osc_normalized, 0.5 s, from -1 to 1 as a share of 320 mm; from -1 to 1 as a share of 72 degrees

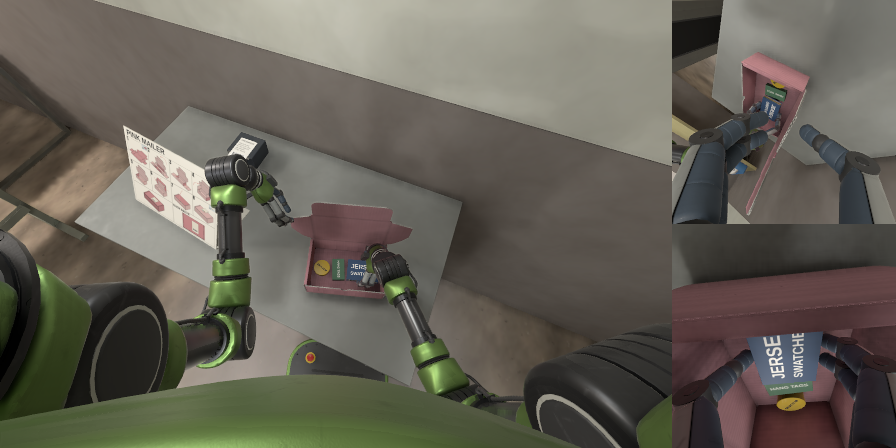R 418 -57 33, 0 26 -97, -100 0 0, 70, tips 0 -42 145, 12 46 147, -12 46 147. L 494 189 239, -20 -49 -85, 93 18 -33, 34, tips 0 26 145, 12 -25 147, -12 -25 146. Base. Camera 97 6 970, 46 4 -89, 9 -100 0

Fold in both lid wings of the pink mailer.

[-0.001, -0.002, 0.230, 0.000, 0.000, 0.000, -0.24, 0.000, -0.018, 0.000, 0.000, 0.001, -0.001, 0.000, -0.001, 0.001, 0.000, 0.000, 0.000, 0.000, 0.000, 0.000, 0.46, 0.000, 0.000, 0.000, 0.000, 0.000, 0.000, 0.000, 0.000, 0.000, 0.000, 0.000, 0.000]
